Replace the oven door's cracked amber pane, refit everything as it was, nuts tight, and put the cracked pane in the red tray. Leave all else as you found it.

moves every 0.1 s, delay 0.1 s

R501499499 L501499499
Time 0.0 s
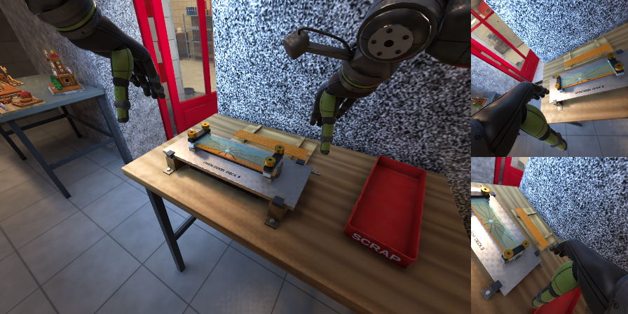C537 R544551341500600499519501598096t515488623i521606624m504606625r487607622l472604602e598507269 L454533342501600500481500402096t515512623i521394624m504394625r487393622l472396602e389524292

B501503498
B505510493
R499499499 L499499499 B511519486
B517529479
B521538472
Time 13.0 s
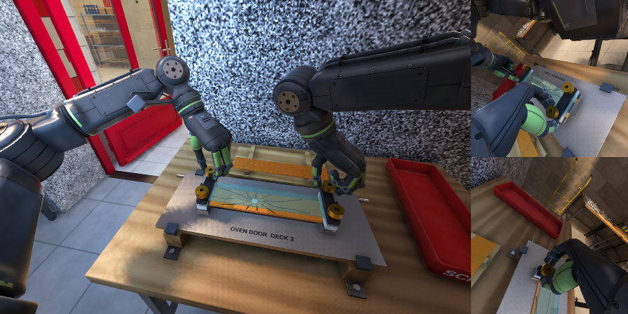C537 R551575328500600500593500463029t515525625i523568626m506568626r490541566l478540559e574506283 L484574342501600499422501562029t515475625i524432625m506432626r490460566l478461559e409546317

hold
hold
R501500500
R501500500 L501500500
hold
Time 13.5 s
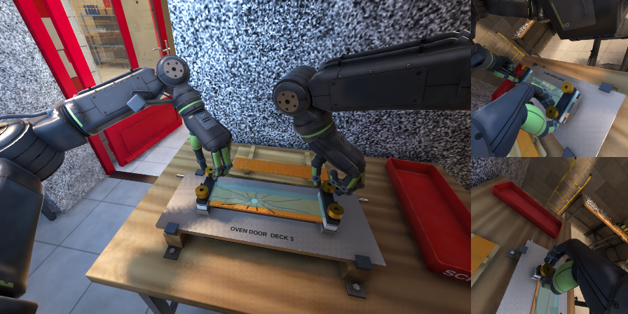C537 R551575328500600500593500463029t515525625i523568626m506568626r490541566l479539559e574507284 L484574342500600500422501562029t515475625i524432625m506432626r490460566l478461559e410545317

R501500499
L501499499
hold
R500499499500499501500t500506500i500494500m501495500 Lt500493500i500504501m500505500
R500498498500497501500 L501498498500498501500
R500498498500491500500t500506500i500494500m500494500 L501498497501492501500i500505500m500506500
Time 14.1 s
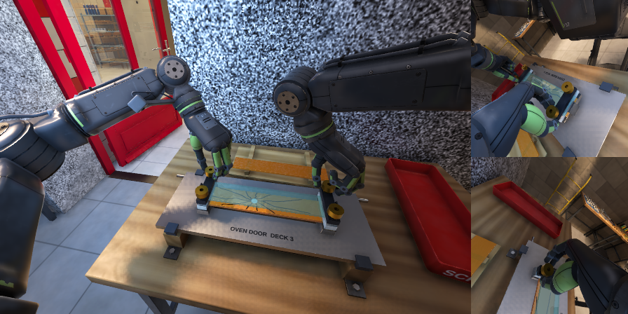C537 R551575328500600500593500464024t515527625i523566626m506566626r490541566l479539559e575507283 L484574342500600500421500562024t515473625i524433626m506434626r490460566l478461559e410545317

R500498498500472500500t500502499i500497499m500499499 L501498497501473500500t500497499i500502499m500501499
R500498498500454500500t501513496i499492497m499494497r500500498l500501499e520492484 L501498497501454500500t502485496i499506498m500505498r500500498l501500499
R500498498501448500500t502523492i498488496m500489495r500500497l500500497 L501498497500447500500t504474491i498510497m500509496r500500497l501500497
R501498498501448500500t502528489i498485495m499486494l501500497 L501498497500448500500t506469488i498514496m499512495e473488477
R501498499501450500500r500500497l501500497 L502498497500450500500r500500497e482480480
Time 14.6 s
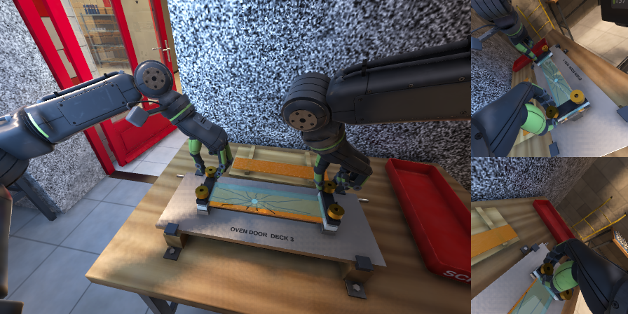C537 R551575328500600499597501523020t516530624i524564626m506565625r490541565l479539558e583504277 L484574342499600500400499507019t513471625i524436625m506437625r490460565l479461558e398544309

R502497499501453500500i498485495m500486494r500500497l501501498 L503498497501452500500i498514495m499513494r500500497l501499497
R502497499500454500500l500500498e538513478 L503498497501454500500
R502497500500455500500r500500497l500500498 L503498498500454500500t508470488r500500497
R501497500501454500500l500500498 L503498498500454500500r500499497l500500498
R501497499501453500500e535527478 L503498498501453500500
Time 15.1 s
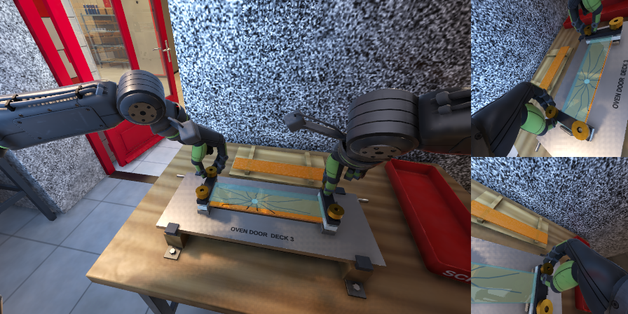C537 R551576328500600499542501591018t516530624i524563625m507564625r490540561l479539554e604511266 L483574342500600499433499426018t512470624i524437625m505438625r490460560l479460554e394534303

R502497499501453500500t502527489r500501497l500501498 L503498498501452501500e532471511
R501497499501455500500 L503498499501454501500r500499498l500499498
R501497499501456500500 L503498499501456501500e541473511
R501497500500457500500r499501498l500501499e513530502 L503498499500457501500
R501497500500456500500e509539512 L502498500500455501500t509470488i498514495r500499499l500499499e544480509
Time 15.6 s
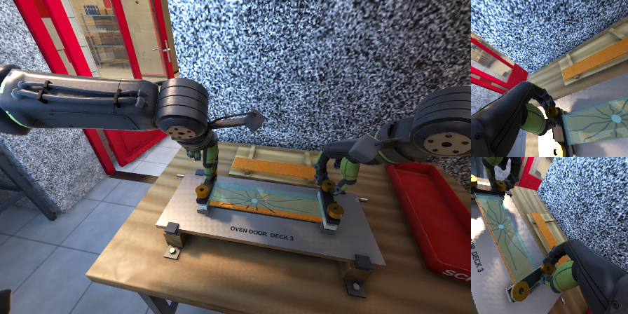C537 R550576328500600499458501591018t516530624i525563625m507564625r491541557l479540552e619526257 L483574342501600500513499401018t513470624i524436625m505438625r490459557l478459551e410521308

R501498500501454500500e504543521 L502498500500454501500e546479505
R501498499501450500500 L502498500500450501500e550471496
R500498499500446500500e486522532 L502498500500446501500e554470490
R500498499500444500500 L501498501501445501500e548483495
R500499498500446500500 L501498501501447501500
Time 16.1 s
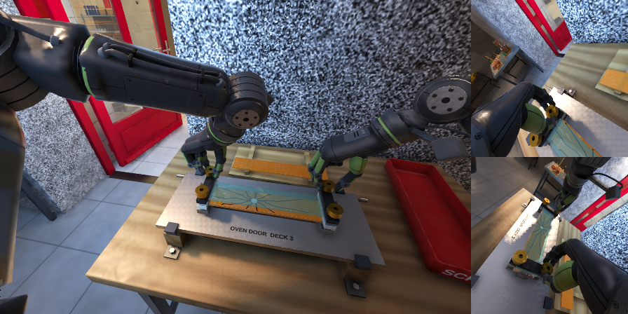C537 R550575329501600500403500524018t516531624i525564626m507564625r490542556l478541551e618543269 L484574342501600499586499449018t514469624i524436625m505438625r490458556l478458551e434508309

R499499498500465499500 L500498501500465501500
R499498498499486499500 L500498501500487500500
L500497501501497500500t507471489i497516495r499499499
hold
Rt501521493i497487496m499488495r500501500 L500498501t505476492i498513496m500510496
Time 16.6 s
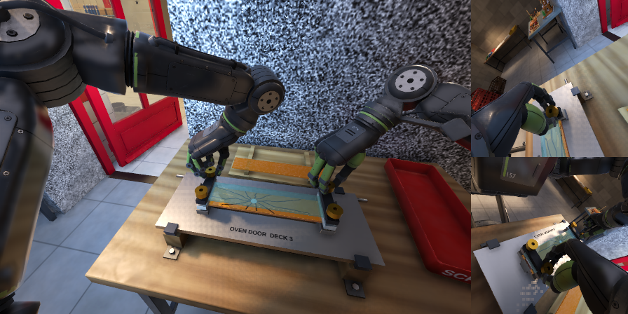C537 R550576328500600500404500472018t515531624i525564626m507565625r490542556l478541551e611546279 L484574341500600500600500499018t514469624i523435626m505438625r490457556l478458551e444508310

R499498498500502499500t500508498i499495499m500495499 L500498501500502500500t502491498i500505499m500504499r501500500
R499498498500506499500t500499500i500501500m500501500r500499500 L500498501500506500500t500501500i501500500m500499500
R500498499500524499500t501498500i500503500m501503500r500499500 L500498501500524500500t500503500i501497500m500497500
R500499499499543499500t501496500i500505500m500505500e522493470 L500498501500544500500t500505500i500496500m500495500e477493492
R500498499500552500500 L500498499500553499500
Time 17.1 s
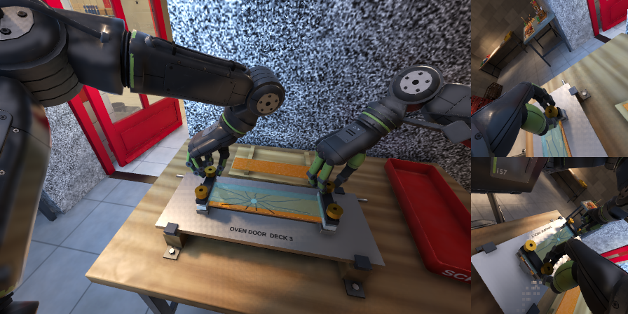C537 R550575328501600500400501497023t515529624i525567626m507567626r490541556l478541551e616545272 L484574342500600500596500474023t514472625i524433626m505434625r491457556l478458550e438506308

R499498498500553500500m500502500e518486467 L499498498500553499500i500499499
R499499499500550501500m500499500 L499499498500550500500m500500499
R498499500500547501500e505481482 L499500499500547500500t500501500i500501500m501501500r499501502l500501502e458508493
R498499499500546500500 L499500500500546500500m501500500r500503503l501503503
R498498499500546500500r500500503l500500502 L499499499500546499500r500503503
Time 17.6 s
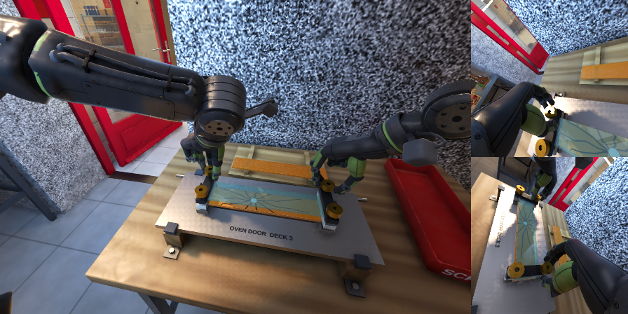C537 R550575328501600499439501579028t515526624i525569626m507569626r490541556l478541551e621535260 L484574342500600500534500406029t514475625i524431625m505432625r490458557l478459551e416510304

R499499499500547501500i499500499m500500499r500499504l500499503 L499499498500546499500r500502503l501502503e456523491
R499499500500547501500t500499500r500501505l500498506 L499499499500546500500r499499504l500499504
R499499499500548500500i499500500r500499505 L499499499500547500500t501500500r499499504l500500504
R499499499499547500500r500499504l500500503e469474525 L499500500500546499500r500500503
R498499500499546500500i500499500r500498503l501500502e465472524 L499499500500545499500r500500502l500500502
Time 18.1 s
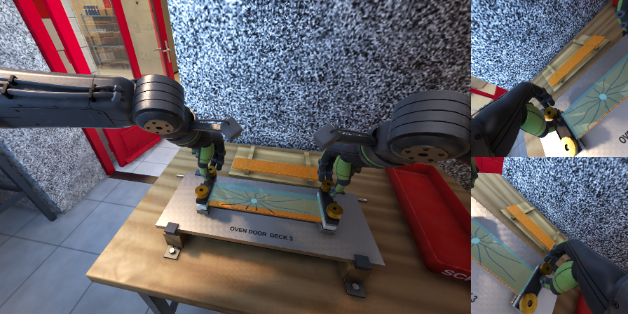C537 R551575328500600500514500599029t515525624i524569625m507569625r490541562l478539556e614526266 L484574342499600500456499410029t514475625i524432626m506432625r490460562l479461556e399521301

R499499499499545500500r500500502l501500502e462474523 L499499499500544500500r500500502l500500502e488529505
R500499498500545500500r500500502 L500499499500545500500r500500502e497536514
R500500499500546500500e461482520 L500499500500546500500r500500502e505541520
R500500499499549500500l500500501e454474514 L500500500500549500500e515536523
R500499499499553500500e449471508 L500500499500553500500
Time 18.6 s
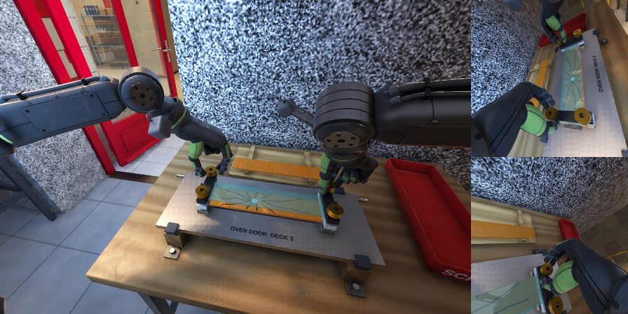C537 R551575328500600500585501553029t515525624i524568625m507569625r490540566l479539559e595514278 L484573342499600500404499474029t515476625i524432626m506432625r490460565l478461559e394539306

R500498499500555500500e455482510 L500499498500555500500
R500498499501553500500 L501498498500554500500
R501499499500536500500 L502498499500537500500
R502500498500514501500 L502500499500515500500
L501499498
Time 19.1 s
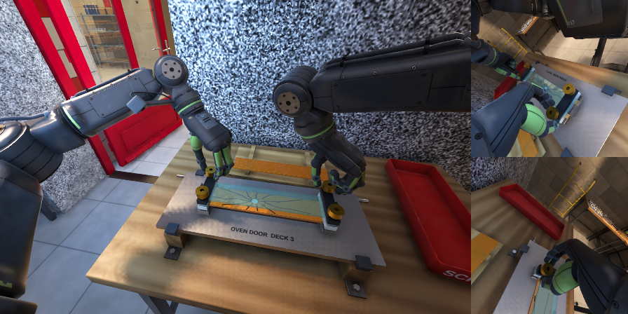C537 R550575328500600500593500464029t515525624i524568625m507569625r490540566l479539560e575507284 L484574341500600499421500562029t515476625i524432626m506432625r490460566l478461559e410547317

hold
Lt500499500
R500500500
R501500500500499500500t500504500i500496500m500496500 Lt500493500i500506500m501505500
R501500500500497499500 L500499500501498500500
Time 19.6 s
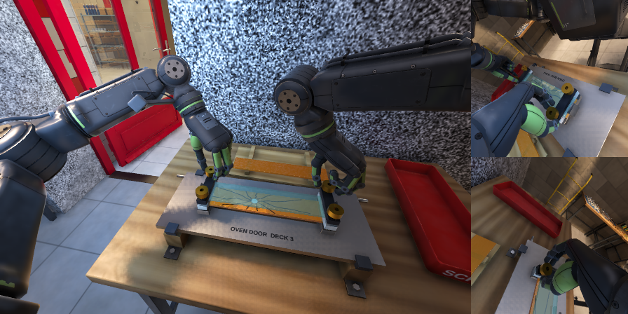C537 R550575328499600500593501464029t515525624i524568625m507569625r490540566l479539560e576507284 L484574342500600500422500562029t515475625i524432626m506432625r490460566l478461559e410547318

R501500500500488499500t500504500i500496500m500496500 L500499499501488500500t500499499i500506499
R500500499500468500500t500499500i500496500m500495500e510494490 L501499499501467501500t500496499i500503499m500501500
R501499499500452500500t500499500i500498500m499500500 L501499499500452501500t501485496i499507498m499505498r500500498l501500499
R501498498500447500500t500509498i499496499m500496499r500500499l500500499 L500498498500447500500t502474492i498511497m499510496r500500497l501500497e468490476
R500499500501448500500t501521494i498491497m499492496r500500497l500500497 L501498499501448499500t503478493i498510497m499509496
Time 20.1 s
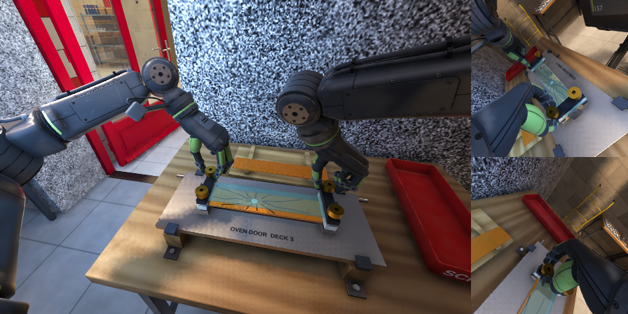C537 R551575328500600500600500507023t515526624i524564626m506564625r490540566l479539560e580505280 L484574342499600500403499523021t515472625i524437625m506436625r490460566l479461559e401546312

R501499500501451500500t502528490i498486495m500488494l501500497 L502498499501451499500t504478493i498511497m500510496r500500497e483481481
R501498500500454500500m500488494r500500497 L502498499500453500500t505476491i497512496m500511495r500500497l501499497
R501498500500455499500t503526490i498486495m500487495r500500497l501501498e538513477 L502498499500454500500t505473490i497513495m500512494
R502498500501454500500l501501498 L502498499500454500500t505472489i497514495m499513494r500500497
R502498500501454500500r500500497l500500498e539523475 L501498499500453500500r500499497l500500498
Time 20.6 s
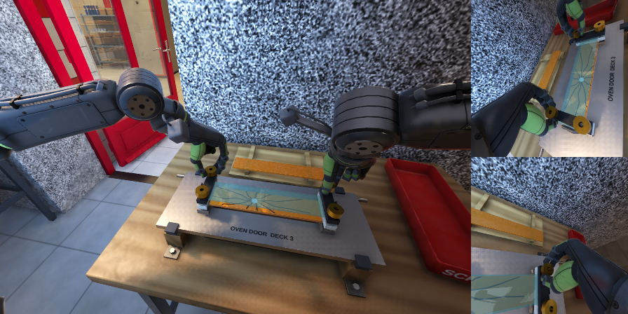C537 R550575328500600499554500584018t515530624i524563625m506563624r490540562l479540556e600510269 L484574342499600500423499437019t514471624i524438625m506436625r490460561l479460555e393536304

R502498500501454500500t503527490r500500497l500500498 L501498499500452500500t506472489l500500498
R502498500501453500500 L501498500500452501500e533473512
R502498500500455500500r500501497l500501498 L501498500500454501500r500499498l500499499
R501498500500457500500 L501498500500456501500e541474511
R501498501500457500500e512530503 L501498500500456501500
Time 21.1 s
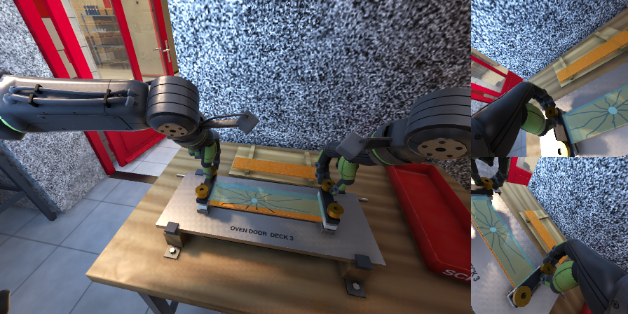C537 R550575328501600500470500595018t517530624i524563625m506563625r490540558l479540553e618524258 L484574342501600500499500400018t514470624i524437625m505437625r490459558l479460552e406524308

R501498501500457501500r500501499l500501498e509539512 L501498500500456501500r499499499l500499499e543480508
R501499500500456501500e503542521 L501499500499455501500e545474501
R501499500499452501500 L500499500499450501500e550468494
R501499500499447500500t499526490r499502499e485522533 L500498500499446501500e552473492
R500499499499444500500 L500498500499444502500e548484494
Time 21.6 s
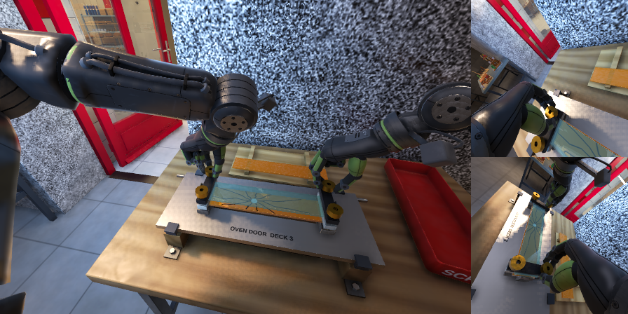C537 R550576329501600501405500532018t518531624i525565625m506563625r490541556l478542551e618544269 L484574342501600500581499442018t514470624i524437625m505437625r490458556l478458551e435508309

R499500499499448500500 L500498500500448501500e540493498
R499499499499467501500 L500498500500467501500
hold
L500498499
hold
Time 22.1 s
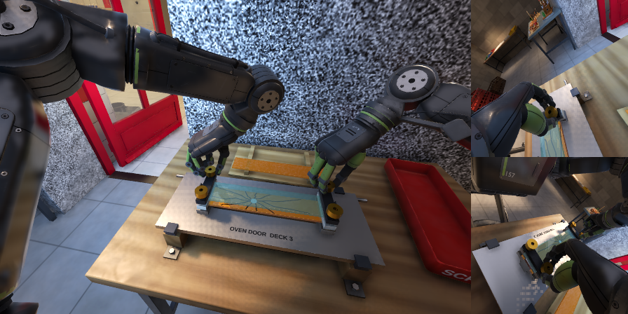C537 R550575329499600501404499472018t517532624i525565625m506564625r490543556l478542551e611546279 L483574342500600500600500498018t513470624i523437625m505436625r490458556l478458551e445506308

Rt500518494i498488497m500489496 Lt506479493i498511496m501510496
R499499499499501499500t500506498i499496499m500496499 L500498499499502500500t502493498i499504499m500503499
R500499499499507499500t500499500i500501500m500501500 L500498499499507500500t500501500i500499500m500499500
R500500499499526500500t500497500i500503500m500503500 L500499500499525500500t500503500i500497500m499497500
R500499499499545500500t500496500i500504500m500504500e523494469 L500499499499545499500t500504500i500495500m500496500e476493492
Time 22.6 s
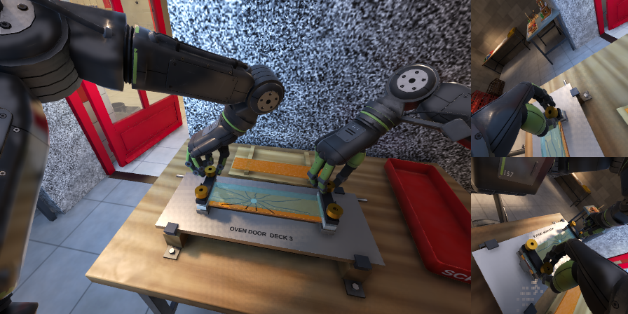C537 R550575329500600501402500481021t516530624i525567626m506566626r490543556l478542551e614546275 L483574342500600500599500489022t513472624i523436626m505435625r490458556l478458551e442505307

R500498498499553500500 L500498498499553499500i500496500
R498498497499553501500e517485468 L499498497500553500500m500499500
R497499498499550501500 L499499498500549500500i500499500m501500500r500502503l501502502
R498499500499546501500 L499500499500545500500t501500500r500502506l500502505
R498499500500544501500t500499500i499499499r500499502l500499502e499481492 L499500500500544499500r500500505l500501504e457514493
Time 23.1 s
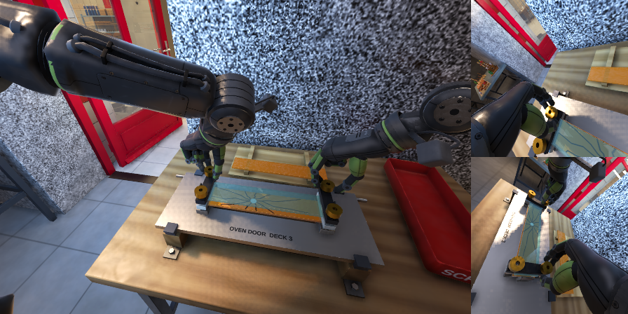C537 R550576329500600500427500569028t516527624i525570626m506569626r490543556l478542551e621539261 L484574342500600499549500413029t513475624i523432626m505432625r490459558l479460552e421506304

R499499499500545500500t499499500r500499504l500499503 L500499499500545499500r500500503l500501503
R498498498500546500500i499499500l501498506 L499498498500546500500r500500502
R498498499500547500500r500497504 L499499499500546500500t501500500m501499500r500500502l501500502
R499499500499548500500r500499505l500500503e474473523 L499500500499547499500r500500502l501500502e464528493
R499499500499548501500r500499505l500500502 L499500500499546499500r500500502
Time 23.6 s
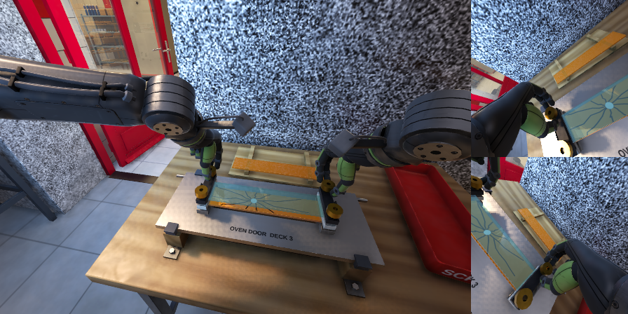C537 R550575328500600500496500600028t516526624i524569625m506569626r490541560l479540556e617530264 L484574342499600500473499404029t514475624i523432626m506432625r490459563l478461556e403517301

R499499500500546500500l500500502e465474525 L499499499500545499500r500500502l500500502
R499500499499545500500r500500502e462475524 L500499499501544500500r500500502e487536507
R500499499499546500500 L500499499501545500500e495543516
R500499499499546500500l501500501e458477519 L499500500500546500500e504543521
R499500499499548500500e453471512 L499500500500548500500
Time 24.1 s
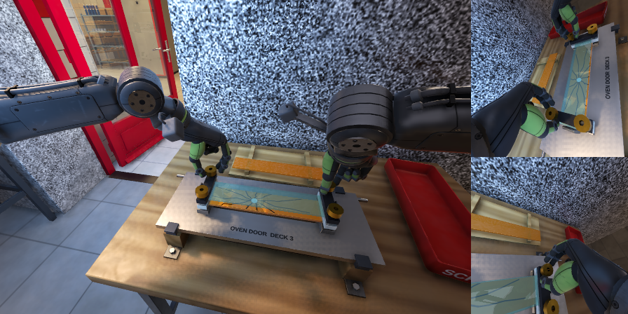C537 R551575329500600500574500567029t515525624i524569625m506569626r490540565l478540558e599516277 L484573342499600500410499457029t515475624i523432626m507431625r490459566l478461559e393534303

R500499498500551500500e451474510 L500499499500551500500
R501498498500553500500l500499501e458486512 L501498498500554500500
R501499499500553500500 L502499498500554500500
R501500499500538500500 L502499499500539500500
R501500499500516500500 L502499499500517500500
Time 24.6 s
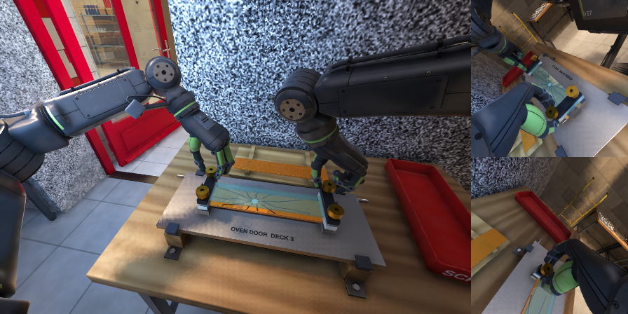C537 R551575328500600500595499470029t515525624i524569625m506569626r490540566l478539560e576508284 L484574342500600500417500556029t515475624i523432626m507431625r490459566l478461559e409545317

hold
hold
hold
hold
R501499500500498501500t500503501i500495500m500494500 L501500501500497500500t500495500i500505500m500505500
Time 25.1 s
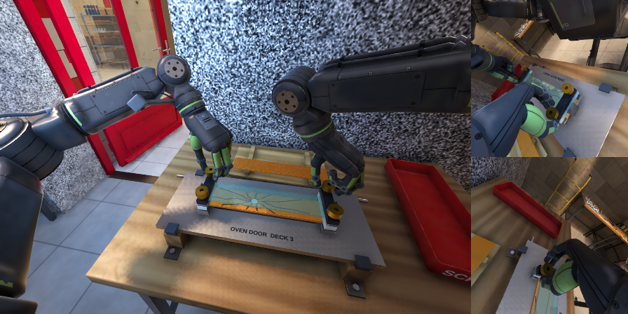C537 R550575328501600500593499464029t515525624i524569625m506569626r490540566l478539560e575508285 L484574342500600500422500563029t515475624i523432626m507431625r490459566l478461559e410545317

R501499499500492501500 L501499500500492500500
R501499499501474500500t500504500i500494500m500494499e504489487 L500499499500474500500i500506500m500505500
R501499499501455500500t500505500i500495500m500499499e511483479 L500499498501455501500t500501500i500501500m500505500
R500498497500448500500t500507498i499497499m500496498 L500498497501448500500t501490497i499505498m499504498r500500499
R501498498500448500500t500517495i499493498m500491497r500500498l501501498 L501498498501448500500t503479493i499510496m499508496r500500497l501500497
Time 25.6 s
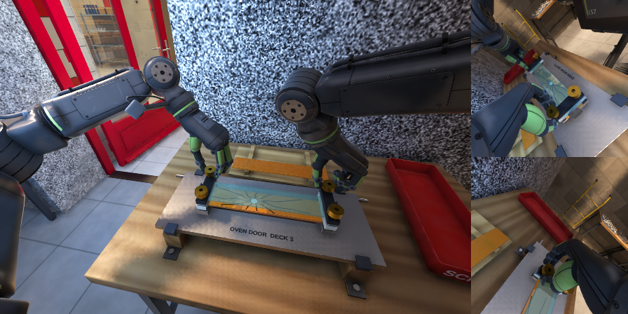C537 R551575328500600500600500501022t516527625i524563626m506565626r490540566l478539560e578504279 L484574342499600500404499529022t514473625i524435626m507436625r490459566l478461559e402544312

R502499499500450500500t501526490i497486495m500486494r500500497 L501499500500450500500t504471489i498514495m499513493e481483480
R501498500501452500500t501528489i498484494m500486494l501500497 L502498500500452499500t504473490r500500497
R501498500501454500500t501525491i498486495m500488495r500500497l501500497 L502498499500453499500t503476492i498511497m500511495r500500497l501499498
R502498500501455500500t500522493i498487496m500489496r500500497 L502498499500454500500t502480494i498509498m499509497l501499498
R502498500501454500500i497489496m500490496l500500498 L501498499500454500500t503477492i498510497m499511496r500500497l500500498e515476502
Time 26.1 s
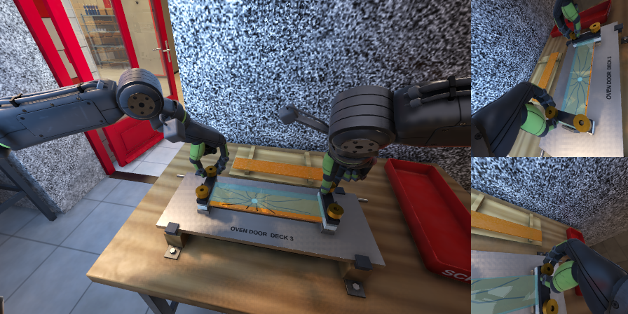C537 R550575329500600499558501581019t516529624i525563625m506563625r490540563l479539557e599508269 L484574342500600499420499440019t515471624i524438625m506437625r490459562l479460556e393536304

R502498500501453500500t501525491i497488496m499489496r500500497l500500498 L501498500500453501500t504474491i498511496m499512495l500500498
R502498500500453500500t502529489i497486495m499487495l500500498e530527480 L501498500500452501500t505473490i498512496m500513494r500499497l500500498
R502498500500455500500i498485495r500501497l500501498 L501498500501453501500l500499498
R502498500501457500500t500529489l500501498 L501498500501455501500r500499498l500499498e540473511
R501498500501457500500e514530500 L501498500500456501500e543473508
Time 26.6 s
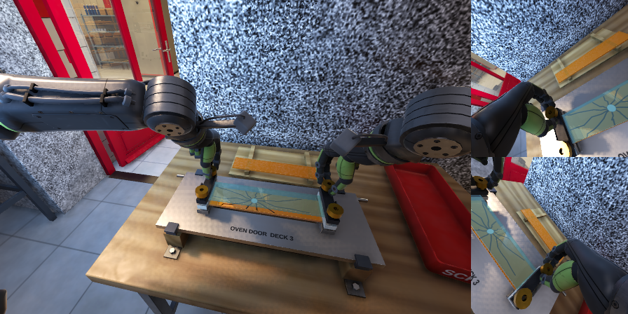C537 R550575328501600499467501594018t518529624i524563626m506562625r490540558l479540553e618525258 L484574342500600500503500400019t514471624i523438625m506437625r490459558l479459552e410520308

R501498500500456500500e510539511 L500498500500455501500r500499498l500499499
R501498501499455501500r500501499l500501499e504544520 L500498500499454501500e545481505
R501499500499451501500e496541528 L500499500499451501500e549476499
R501499500500447500500 L500498500500446501500e551476495
R501499500500445500500t498527489i496484494m500487494r499501499 L500498500500444501500e549482494
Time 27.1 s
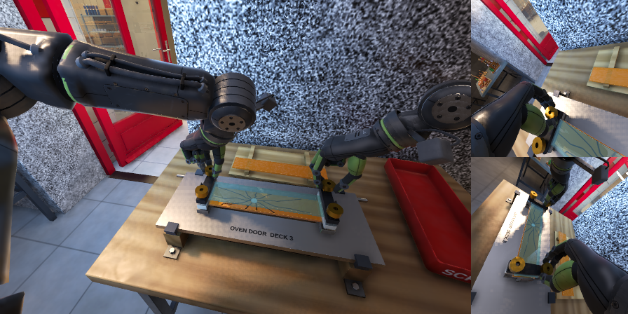C537 R550575329501600500410501544018t518530624i525564626m506562626r490541557l478541552e620542265 L484574342501600500572499431019t514471624i523438625m506437625r490458556l478458551e428510310

R500499500499446500500 L500498500500446501500
R499499499499463500500 L500498500500463501500e524502503
R499499499499485500500t498525490i497482493m500485493r500501500 L500498500499485500500
hold
R500499499498499500500 Lt508473490m499514494r499499500
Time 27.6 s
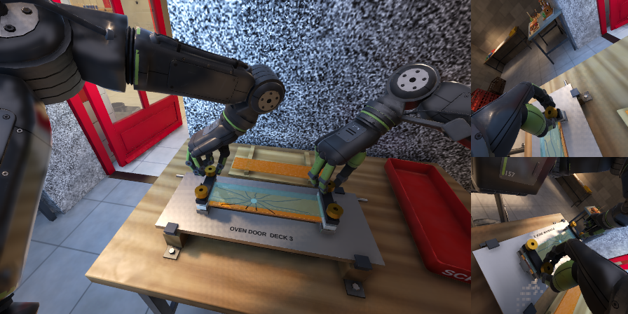C537 R550575329500600502404500472018t517531624i525564626m506564626r490542556l478541551e611546279 L483574342500600501600500498019t513471624i523438625m506436625r490458556l478458551e444507309

L501498499
hold
Rt498522492i496486496m499487495 Lt505477492i499510496m500512495
R500499499499502499500t499509497i498494498m500495498 L500498500499501500500t502490497i500505498m500505498
R500499499499505499500t500499500i500501500m500501500 L500498500499504500500t499501500i500499500m500499500
